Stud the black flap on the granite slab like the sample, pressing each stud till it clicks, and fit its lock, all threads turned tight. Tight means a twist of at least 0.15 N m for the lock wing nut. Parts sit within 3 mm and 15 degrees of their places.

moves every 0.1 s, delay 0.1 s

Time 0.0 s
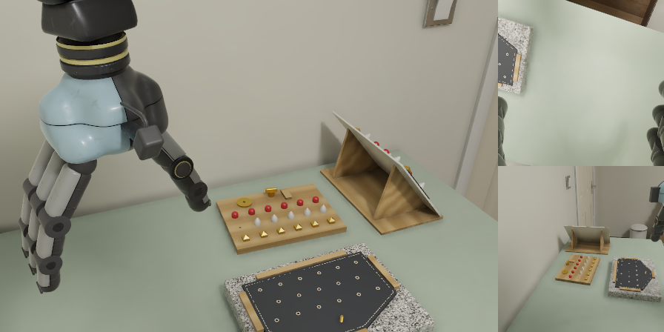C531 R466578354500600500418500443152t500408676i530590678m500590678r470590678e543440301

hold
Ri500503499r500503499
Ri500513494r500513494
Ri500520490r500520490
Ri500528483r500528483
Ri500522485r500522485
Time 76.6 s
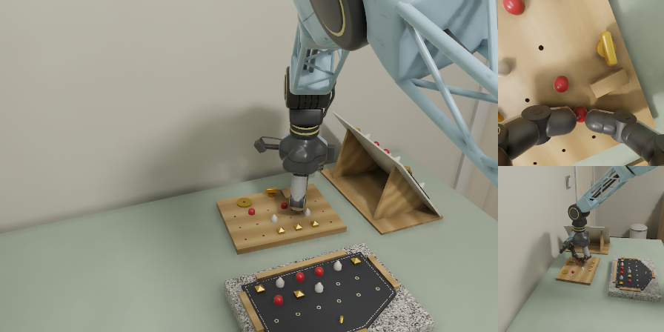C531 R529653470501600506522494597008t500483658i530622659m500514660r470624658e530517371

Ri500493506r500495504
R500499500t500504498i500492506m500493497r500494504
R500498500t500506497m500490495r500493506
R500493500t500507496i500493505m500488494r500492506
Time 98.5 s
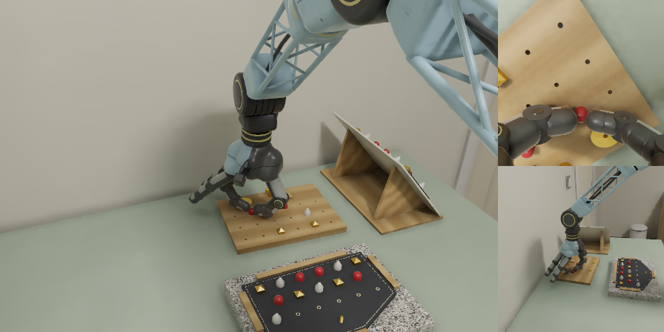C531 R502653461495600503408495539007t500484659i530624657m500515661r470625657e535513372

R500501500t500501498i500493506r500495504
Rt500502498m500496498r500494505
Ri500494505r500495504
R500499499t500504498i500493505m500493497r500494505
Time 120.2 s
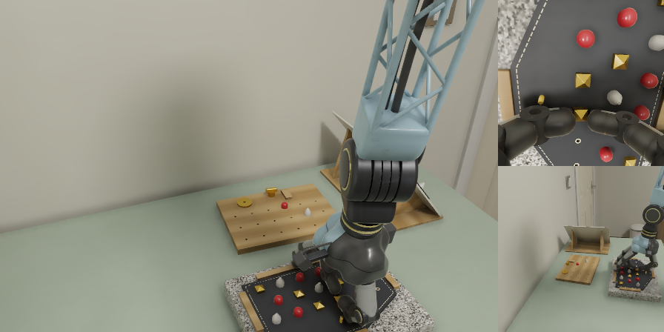C531 R537646392495599514464485592011t500482657i530597675m500516660r470596675e550467347

R493483532499487499500i500520488r500520488
R489490549498482499500t500499501i500518488r500518488e499509509
R486496557498479499500i500511492r500511492e501519519
R486499561498478499500i500507494r500507494e504525525
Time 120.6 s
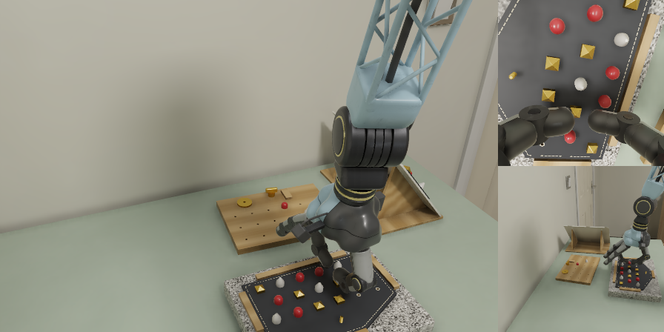C531 R535640403493599512449487585013t500481657i530617663m500517660r470617663e551467347

R486499562499478498500r500504496e506527526
R486500562499478498500e506531527
R486500562499478499500e505534528
R486500561500479499500i500501499r500501499e504536527
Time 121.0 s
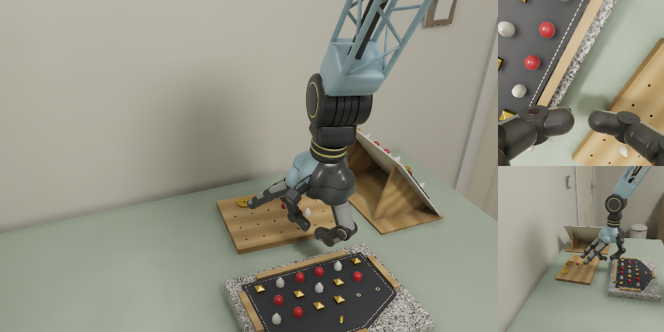C531 R529640429493600506424491564013t500481658i530624658m500517660r470623658e553478357

R486500559500479499500
R487501553500481499500
R490502547500484499500
R492505537501487499500
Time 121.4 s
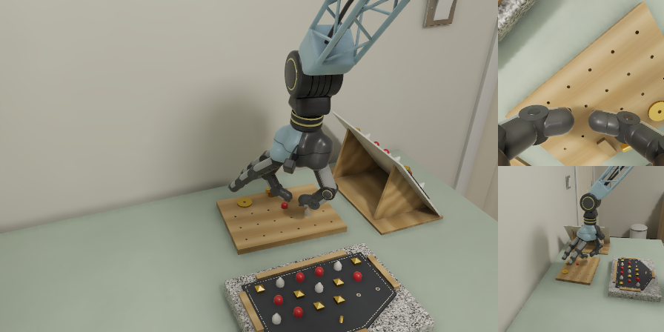C531 R523640453494600502408494539013t500481658i530624657m500517660r470624657e554494369

R492507527501490499500
R495508516501493500500
R498507509501495500500
R500505503
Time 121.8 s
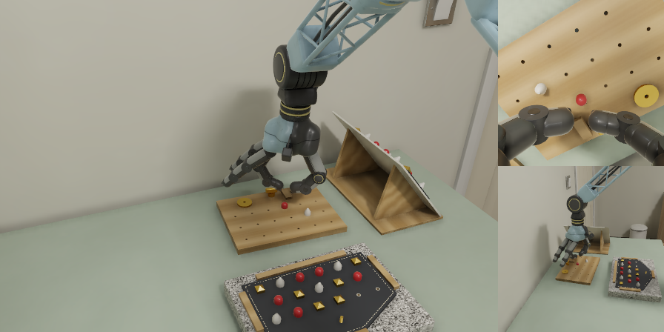C531 R520642465495600500403495524013t500481658i530625657m500517660r470624657e554507374

hold
hold
hold
R500506500
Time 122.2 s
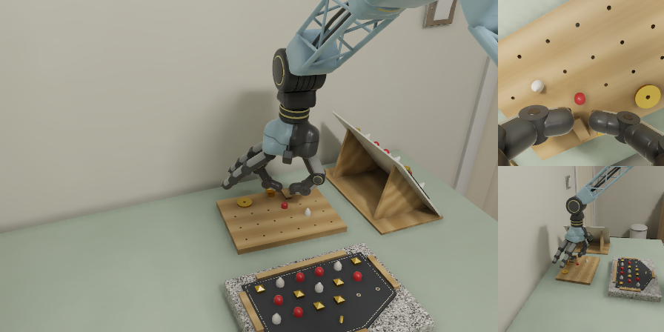C531 R520644466495600501402495521013t500481658i530625657m500517660r470624657e553508375

R500513500
R500519500
R500518500
R499513500
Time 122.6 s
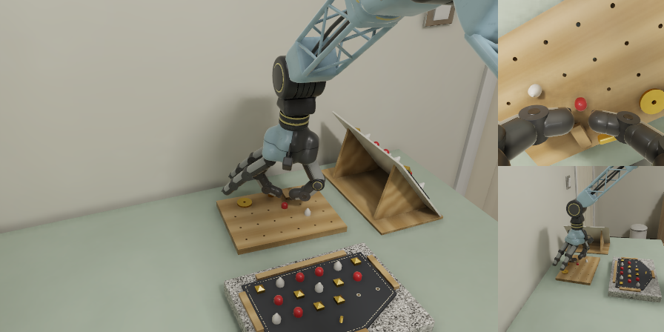C531 R520648466495600501402495522013t500481658i530625657m500517660r470624657e553511376

R499509500t500501500m500498500
R500505500t500505500m500495500
hold
R500500500m500495500
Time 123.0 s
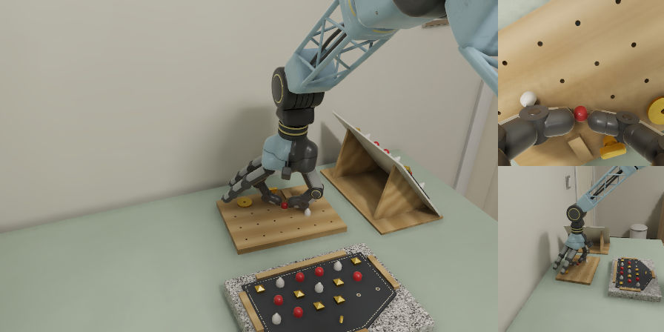C531 R520653466495600501402495522010t500482658i530625657m500516660r470624657e553514377

Rt500499500m500498499
R500501500t500500499i500496504m500496498r500497503
Ri500494505r500496504
Rt500502499i500493506r500494505
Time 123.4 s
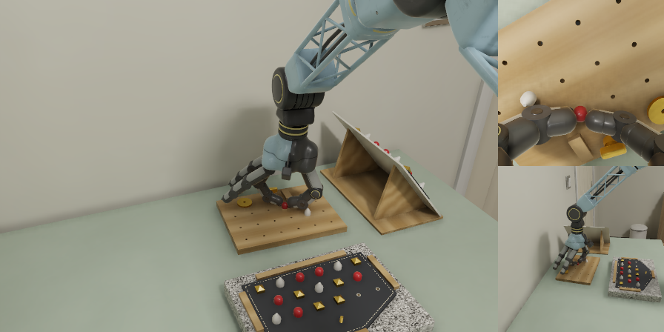C531 R520653466495600501402495522008t500483658i530624657m500514660r470624657e553514377

Ri500493506r500492506
Ri500492506r500492506
R500501500i500495504r500494505
Ri500498501r500495504
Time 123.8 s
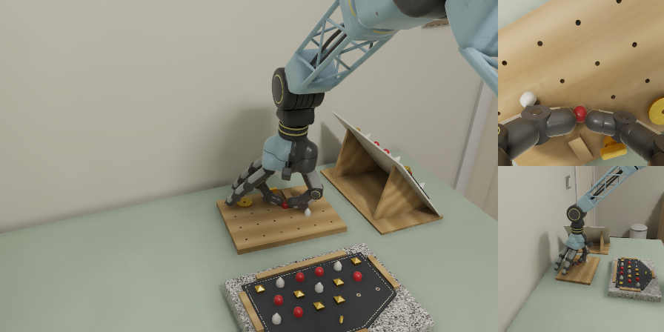C531 R520653466495600501402495522007t500483658i530616665m500514660r470616664e553514377

Ri500498501
hold
hold
R501500500t500504498i500499501m500494497
R501498500t500507497i500496503m500490495r500497502
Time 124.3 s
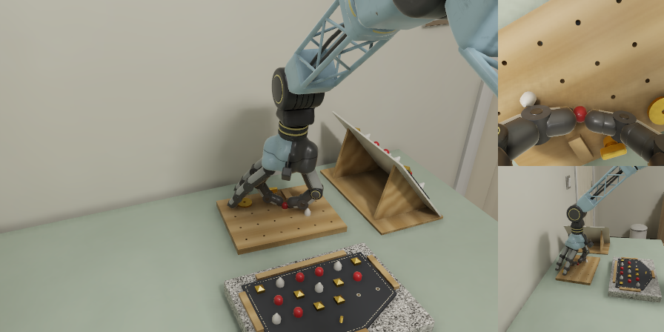C531 R520653466495600501402495522007t500483658i530611667m500514660r470611668e553515377

R500491500t500508496i500492505m500488494r500494504
R501483498500502500500r500493504
R503472491500507500500i500494504r500493504
R507468480500513501500i500494503r500494503
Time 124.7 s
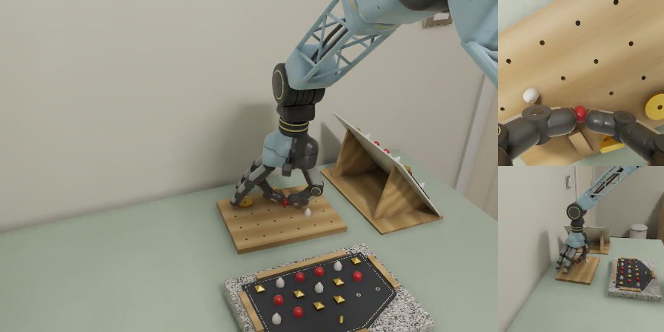C531 R520649466495600501403495522007t500483658i530605671m500514660r470606671e553512376

R513473464501518502500r500494503
R518485450501520502500
R522494443500521501500t500508495i500496501r500495502
R522498441499522501500i500496502r500495502
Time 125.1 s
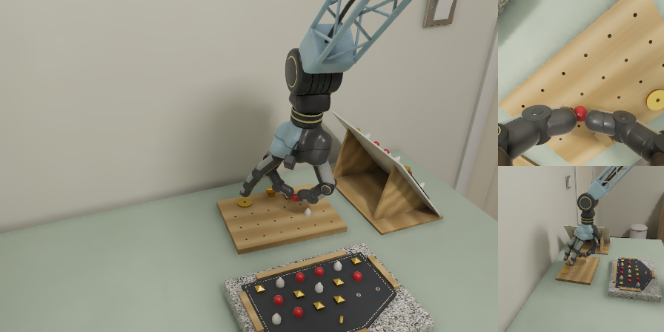C531 R525639453493600504411492544007t500483658i530599674m500514660r470599674e555492367

R522500439499522501500
R523500439500522501500
R523500440500521501500
R522500442500521501500
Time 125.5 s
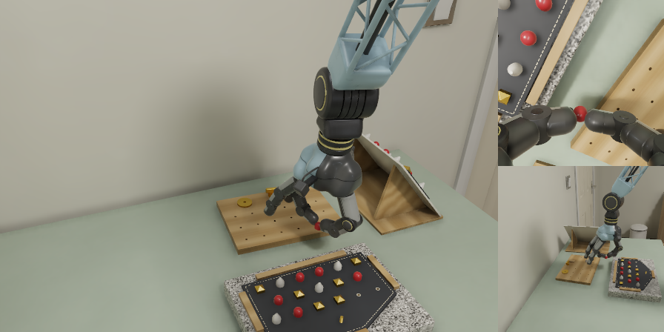C531 R534639428493599507430490570007t500483658i530595676m500514660r470595676e556476356

R519501447500519501500
R517501453500517500500
R515502461500514500500
R511502470500511500500
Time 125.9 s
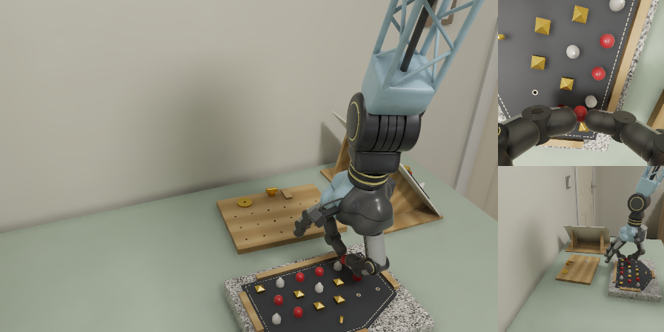C531 R543639405494599511452488587007t500483658i530595676m500514660r470595676e556466348

R508504480499507500500
R504504488499505500500
R502504494
hold
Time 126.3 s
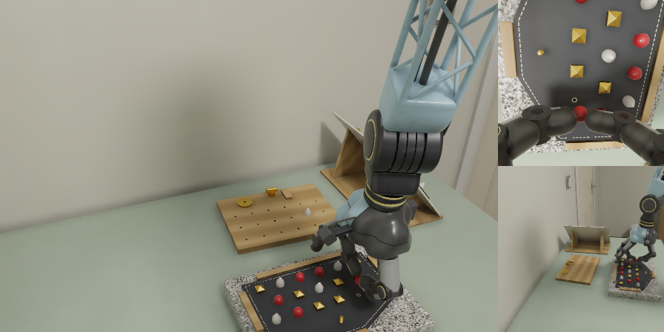C531 R546640396495599511464488592007t500483658i530595676m500514660r470595676e557464345

R500500500
hold
hold
hold
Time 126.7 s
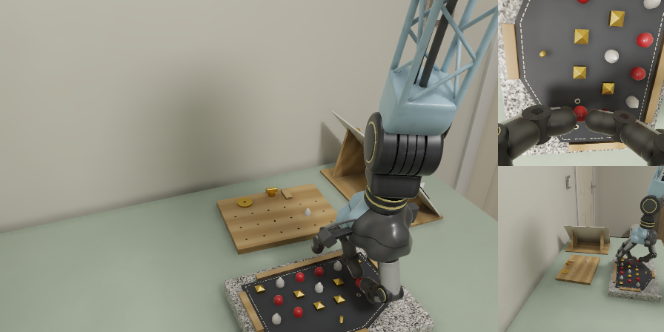C531 R546641395495599511464488593007t500483658i530595676m500514660r470595676e557464345

R500505499t500509494m500486492r500501500
R500510499t500512492m500482489
R500512500m500481489
R500511500t500513492r500499500
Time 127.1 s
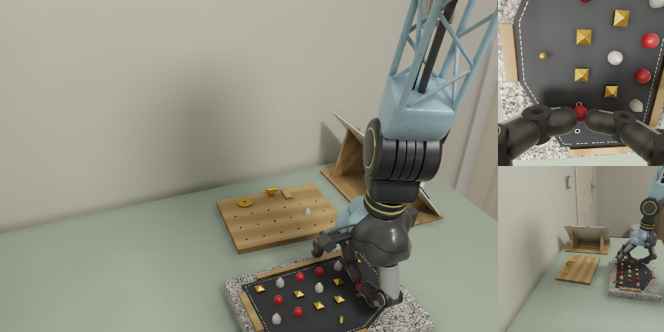C531 R546643395495599511464488593007t500484658i530595676m500514660r470596676e557465347

R500509499
R500508500501500500500
R500508500502500500500m500480488
R501510499503500501500
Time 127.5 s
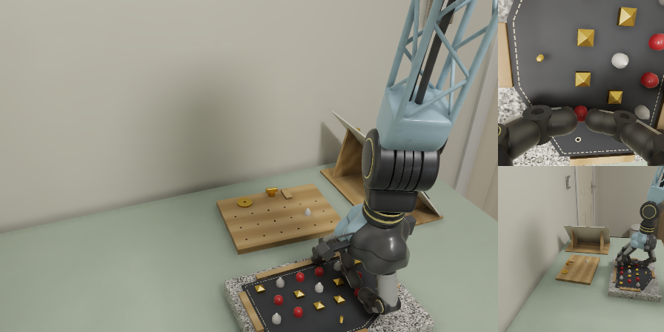C531 R546646395495599512464487592007t500484658i530595676m500514661r470595676e557468350

R501511500
hold
Rt500511495i500499500
R500508501
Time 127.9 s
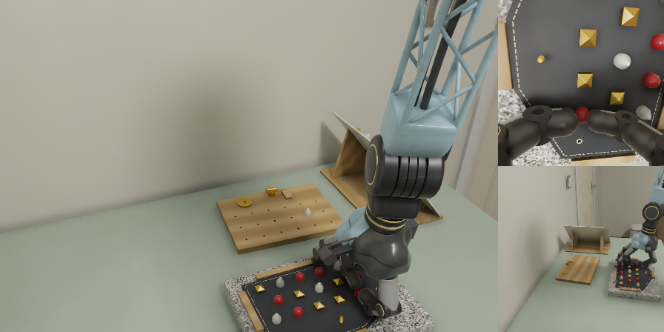C531 R546647395494599515464484592008t500485656i530595676m500516660r470595676e558469350

Rt500508497m500483492
R500506501t500503499i500501500m500494498
R500504501t500499500m500499500
R500502501m500501500
R500500501t500499500
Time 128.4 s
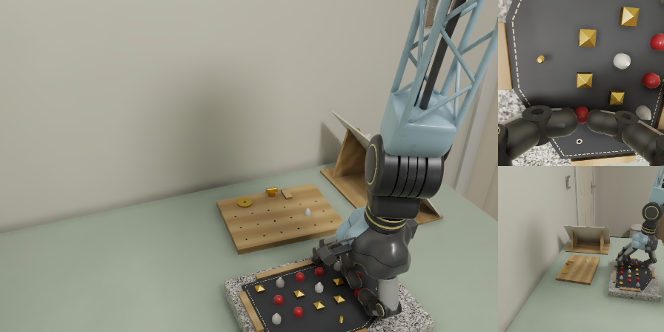C531 R546647395494599514464484592008t500484656i530596676m500515660r470595676e558468350

R500499500t500499500i500499500m500502501
R500497500t500499500
R500491500
R499485503i500507497m500501500r500507497
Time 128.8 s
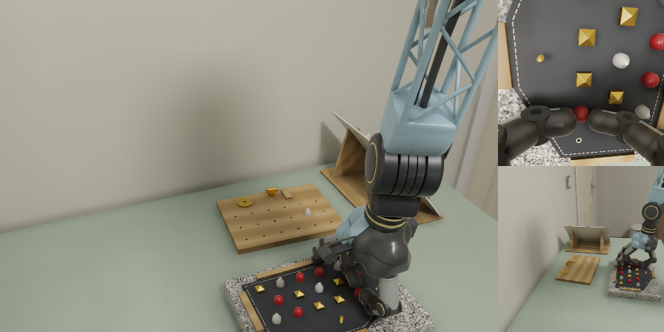C531 R546646395495599514464485592011t500483656i530595676m500517661r470595676e558468350

R496483517499501500500t500498501i500516491r500516491
R493485534498503499500i500517490r500517491
R489491551497504499500i500519487m500500499r500516490
R486496559497504499500t500499501i500514490r500514490e474521514
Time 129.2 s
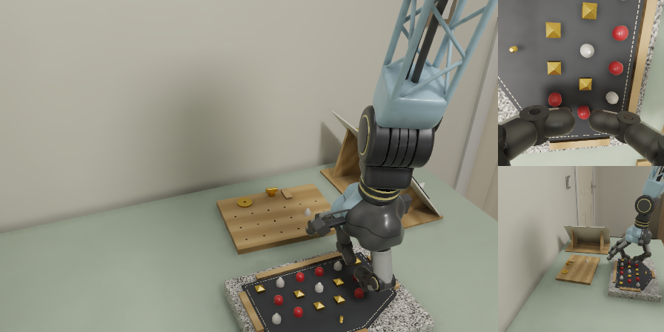C531 R544640404495599513467486593013t500482657i530610668m500518661r470610668e556466347

R486500563498504499500t500499501i500511492r500512491
R485500564498504499500i500506495
R486500562498504499500i500503497r500504496
R486500561499504499500
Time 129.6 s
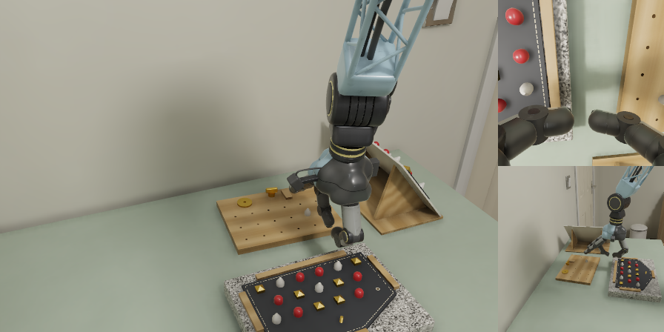C531 R539640431497600508472491596013t500481658i530623658m500517660r470624658e546476354

R488501555499504499500r500501499
R488501548i500503497
R492504539500502500500i500503497
R494506530500502500500i500503497
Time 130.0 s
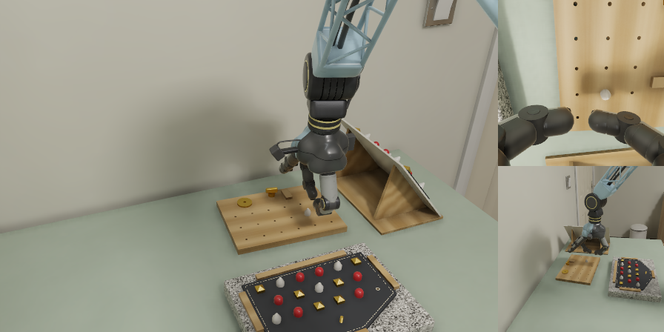C531 R534640453499600506476494597013t500481658i530619662m500517660r470625657e541491363

R496508518i500503497
R497507509i500503497
R499505503i500503497
R500502501
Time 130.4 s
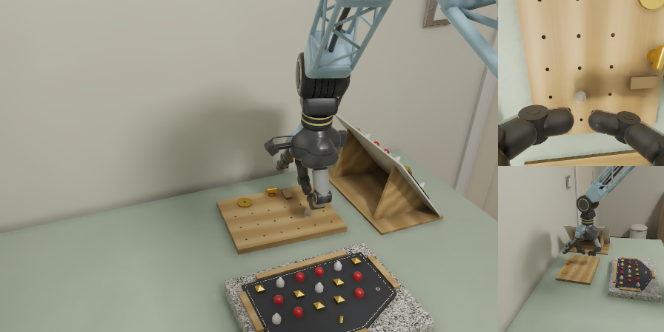C531 R532643459499600505478495597013t500481658i530616664m500517660r470625657e540499367

Ri500505496
R500499500500501500500i500506495
hold
R500500500500500500500i500505496
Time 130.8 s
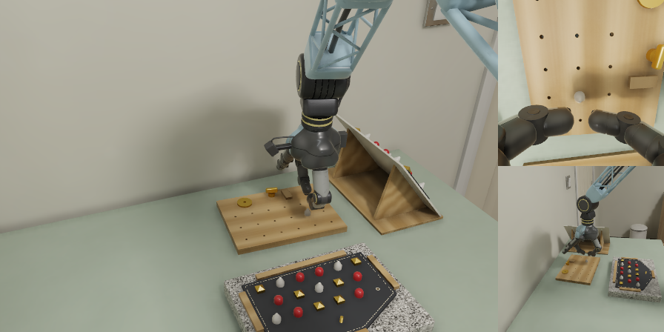C531 R532643460499600505479495598013t500481658i530618663m500517660r470625657e540499367

R500501499i500505496
R500507500i500505496
R500514500i500503497
R500519500
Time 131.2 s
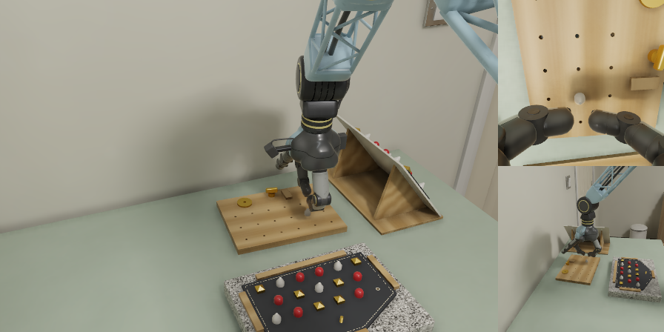C531 R532645460499600505478495597013t500481658i530623659m500517660r470625657e540500368

R500519500
R499515500
R500509501t500502500m500499500
R500505500t500505500m500495500
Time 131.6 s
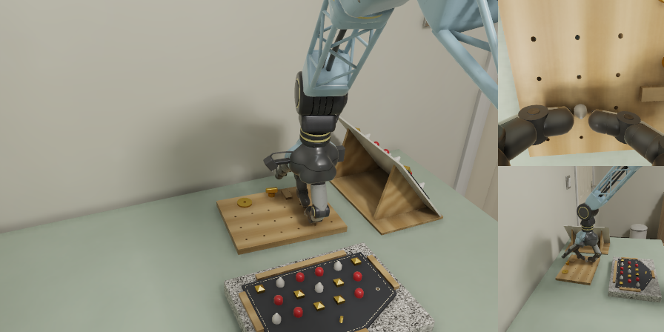C531 R532652460499600505478495597013t500481658i530624657m500517660r470625657e540505370

hold
R500501499t500504500m500495500
Rt500501500m500499500
Rt500500499i500498502m500497498r500498502
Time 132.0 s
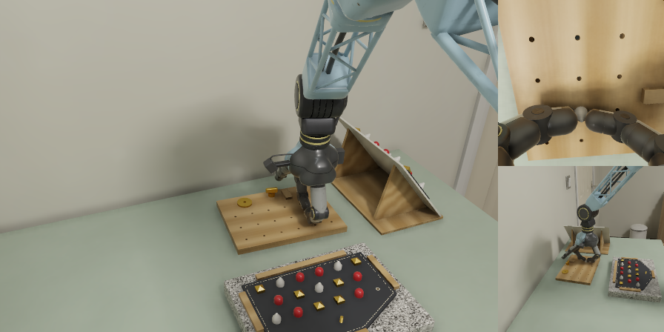C531 R532653460499600505478494597007t500484658i530624657m500514661r470625657e540506370

R500501500i500493505r500494505
Rt500501499i500493506m500496498r500493506
Ri500492506r500494505
R500499500t500504498i500494504m500494497r500494505
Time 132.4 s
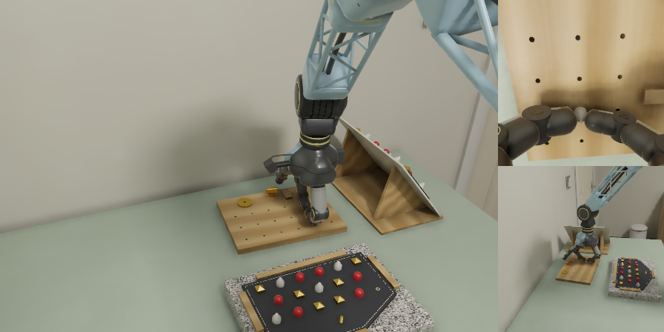C531 R532653460499600505478495597007t500484658i530618662m500514660r470619662e540506370

R500498500t500506497i500492506m500490495r500493505
R500494500t500507496i500492505m500488494r500493505
R500487500i500492505r500493505
R502477494500499501500i500492505r500492505
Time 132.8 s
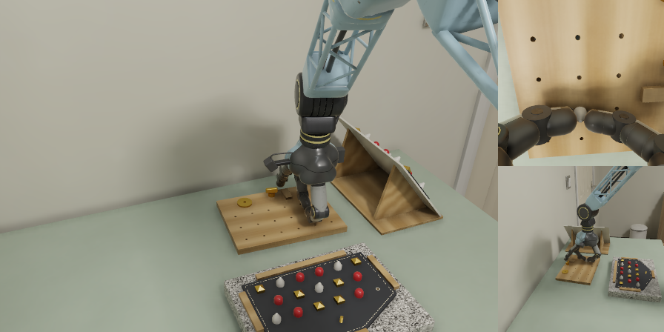C531 R532651460499600505478495597006t500484658i530609669m500513660r470611668e540505370

R506468485501498501500i500492505r500493504
R513468470501497500500i500492504r500495503
R519479453501496500500i500493503r500495503
R522491442501496500500i500495502r500495503
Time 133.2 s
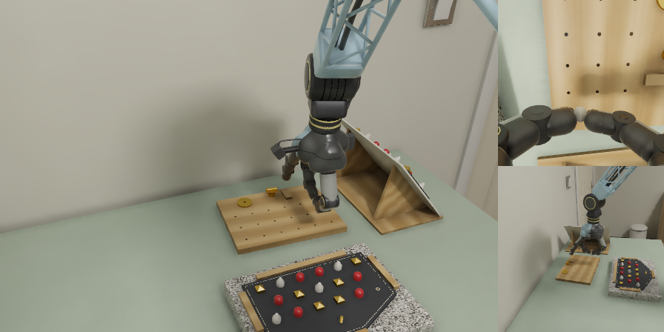C531 R536640451498600507475493597006t500484658i530599674m500513660r470604672e542492364

R524497438501496500500
R524499438501496500500t500508496i500498501r500498501
R524501438501496501500
R523501442501497501500
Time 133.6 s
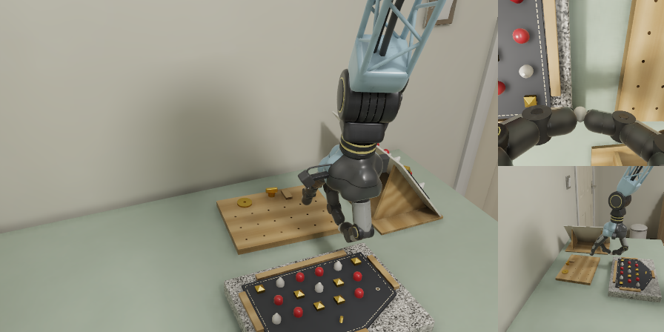C531 R545638425497599510469490595006t500484658i530596676m500513660r470600675e550475354

R520500448500497500500
R516501456500497500500
R513503464
R511504474499499500500
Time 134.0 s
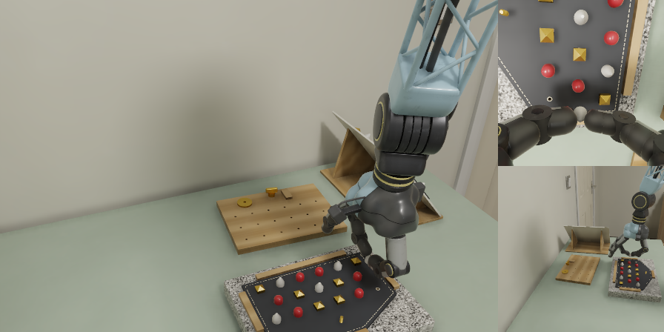C531 R553639405496599512465487593006t500484658i530595676m500513660r470599675e559466348

R506504484499499500500
R503503492
hold
hold
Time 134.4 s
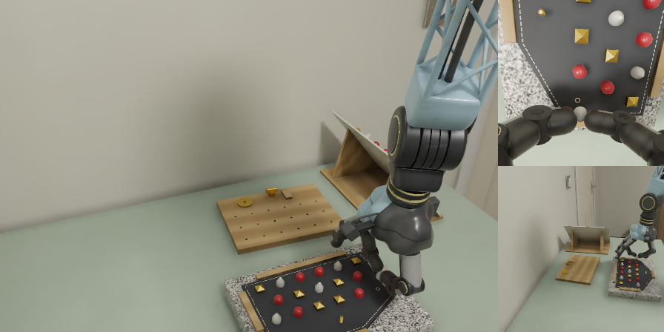C531 R555640398496599511464488593006t500484658i530595676m500513660r470599675e563464347

hold
R500500500
R500501500t500509495m500487493
R500505500t500512493m500483490
R500510500t500512492m500482489r500499500
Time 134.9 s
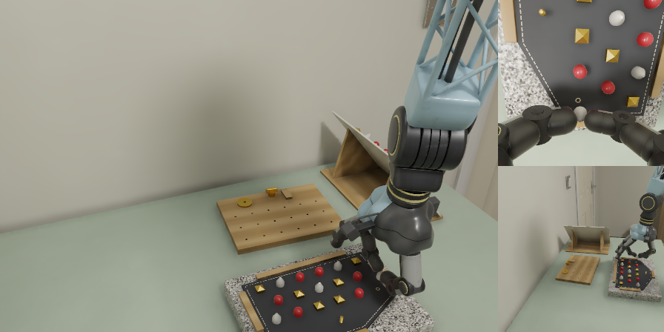C531 R555640398496599511464488593006t500484658i530595676m500513660r470599675e563464347

R500512500t500513492m500481489
R500512499r500499500
R500510499r500497501
R500508500501500500500
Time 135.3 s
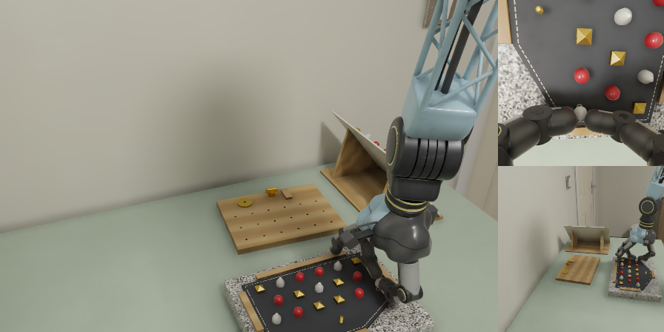C531 R555645398496599511464488593006t500484658i530595676m500513660r470598675e563468350

R500508500502500501500
R500509499503500501500
R500510500
hold
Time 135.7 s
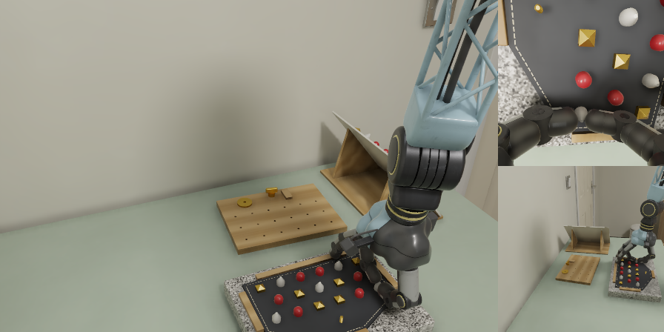C531 R555647398495599514464485592006t500485657i530595676m500515660r470596676e565469352

hold
hold
R500505501t500506498m500489495
R500503501t500500501m500499500
R500502500t500499500m500501500
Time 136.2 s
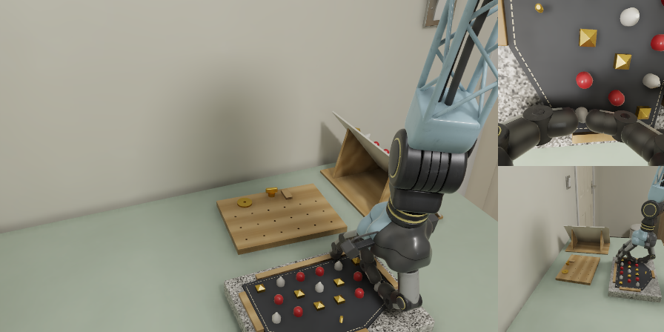C531 R555647398495599514464485592006t500485657i530595676m500515661r470596676e565469352

R500501500
R500499500t500498499m500502500
R500497500t500500499m500500501
R500491500t500497500m500503500
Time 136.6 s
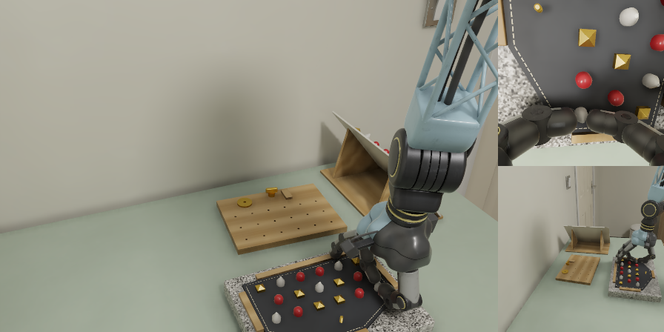C531 R555647398495599514464485592009t500484657i530595676m500516660r470596676e565469352

R498485502500498500500t500493501i500512494m500506500r500512494
R489483513499492500500t500489501i500520489m500509499r500519489
R478485527499485500500t500489502i500520488m500509500r500522486
R468491540498480499500i500516489m500506500r500516489e484509506
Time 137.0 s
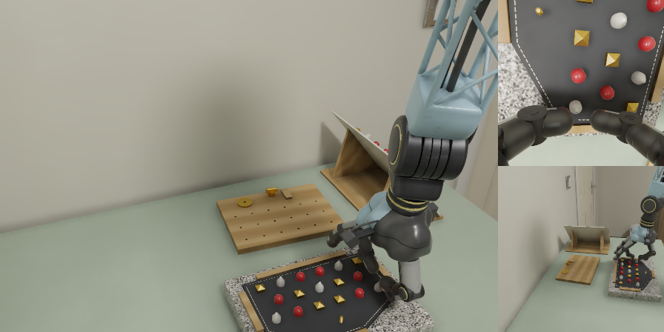C531 R554642400494599514460485591019t500478657i530605671m500521660r470605671e565466349

R463496546498478499500t500496501i500511491r500511491e481517513
R459499549499476499500t500498500i500508494r500506495e484523518
R460500550499476499500e488526520
R460500550499476499500e489528521
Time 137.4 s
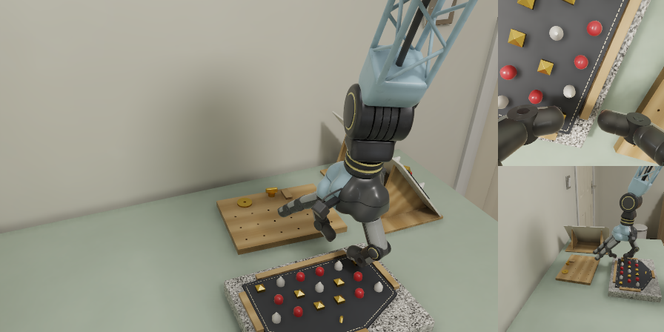C531 R539640418492599509434488574032t500471658i530622659m500527661r470621661e558472353

R460499550500476499500i500501499r500505496e490531522
R459499550500476499500e490533522
R460500550500476498500r500503497e489537522
R460500549501477498500r500501499e489541523
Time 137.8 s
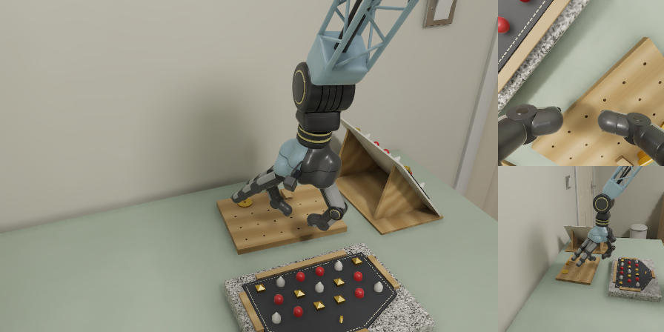C531 R522639439492600504412491546033t500471658i530624657m500527661r470624658e553485363

R461501547501478499500e487543521
R465500543501479499500
R469501538501482499500
R475503530501486500500
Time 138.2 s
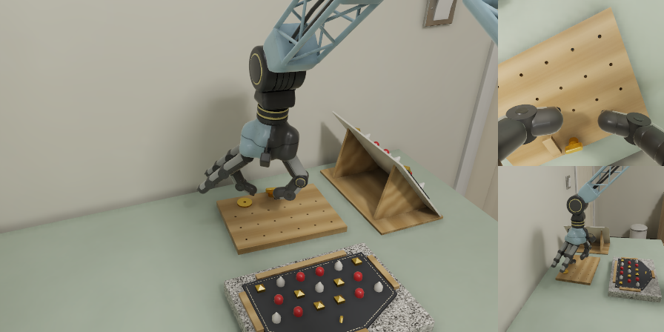C531 R507639459494600500401494515033t500470658i530625657m500527661r470625657e548503371

R481505523501489500500
R487507515501492500500
R493507508501495500500
R498504503
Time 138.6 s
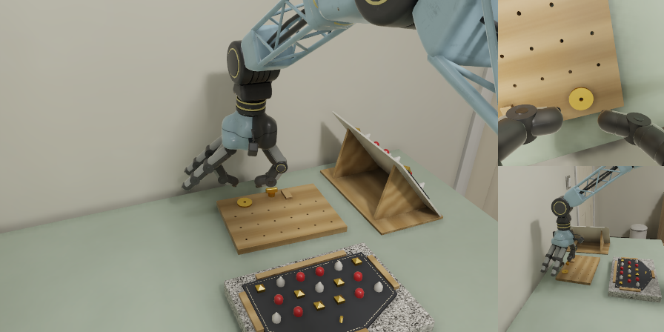C531 R498641469495600499400495498033t500470658i530625657m500527661r470625657e543518376

R500501501501499500500
hold
hold
R501507500
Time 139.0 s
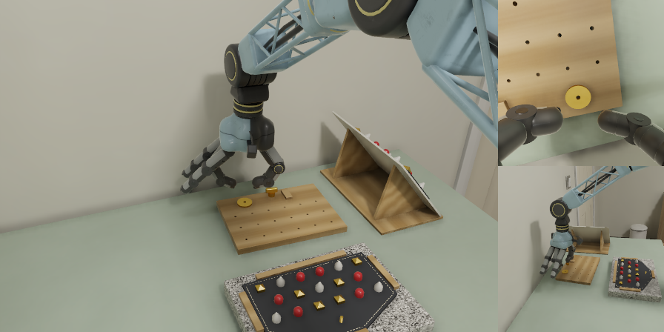C531 R497643470495600500400495495033t500470658i530625657m500527661r470625657e543519376

R501515500
R501521500
R501521500
R501516500
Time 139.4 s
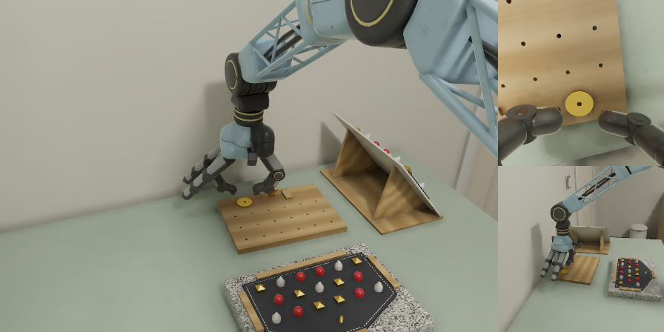C531 R498648470495600500400495495033t500470658i530625657m500527661r470625657e543523377

R500511500
hold
R500501500
Rt500502500m500498500
